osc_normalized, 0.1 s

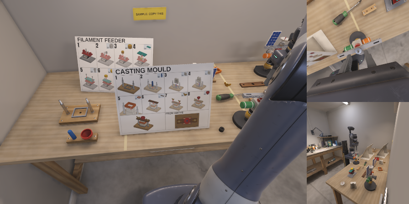R 415 -343 1150, 1 -1 -100, -15 -99 1, 40. Base. Head -5 47. Camera 20 145 1510, 68 -6 -73, -9 -100 0

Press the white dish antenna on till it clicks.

[0.000, 0.000, 0.000, 0.000, 0.000, 0.000, 0.28, 0.000, 0.000, 0.000, 0.000, 0.000]
